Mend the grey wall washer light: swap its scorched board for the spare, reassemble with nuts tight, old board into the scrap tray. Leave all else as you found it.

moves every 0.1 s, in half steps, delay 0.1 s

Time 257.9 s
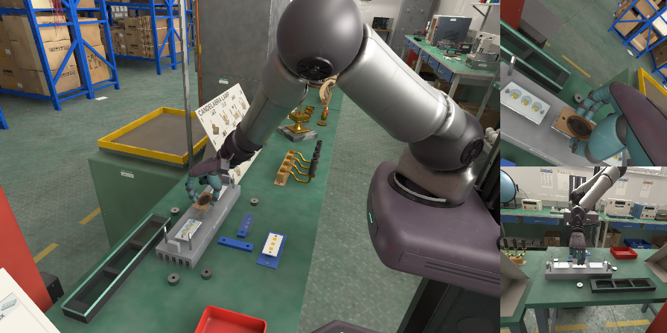C529 R474615414496600501405496532032t515522624i524569626m507569625r491540559l479539553e521506347

R536478407e561466432
R544494384e569478414
R548506375500498500500r499501499l500501499e573488409
R550512372e579494408
R550512372499496498500e586496411
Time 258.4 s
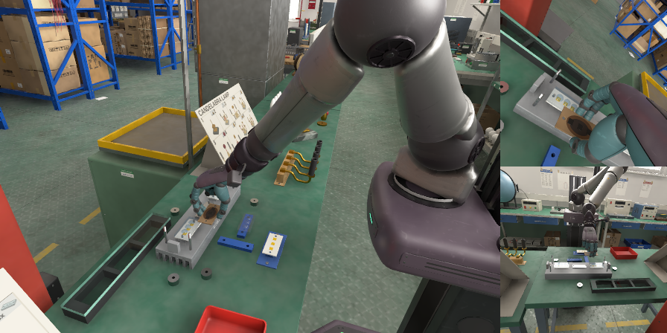C529 R481613393496600501405496530032t515522624i524569626m507569625r490541557l479540552e534499333

R552512371t502511498r500502499l500501499
R550512372
R550512372500498500500
R547512371
R546512369500498500500
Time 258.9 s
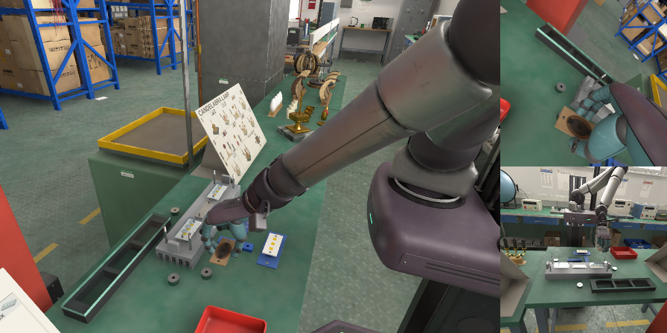C529 R491615365497600501404497529032t515522624i524569626m507569625r490543556l478542551e554499315

R538512367500496500500
R528514365
R514514364
R499514366499498498500
R488512379
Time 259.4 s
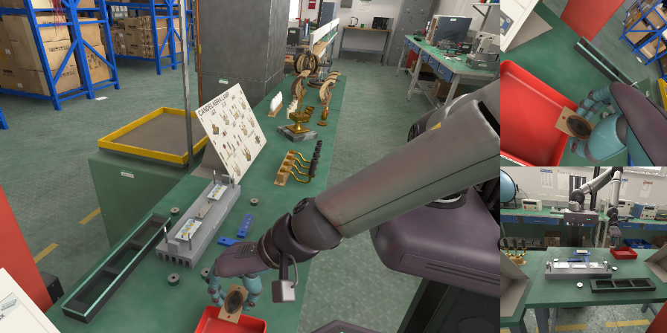C529 R497618336497600501404496527032t515522624i524569626m507569625r490543556l478542551e575500306

R483510400
R486508433500498500500
R491504464
R497500486498498501500
hold
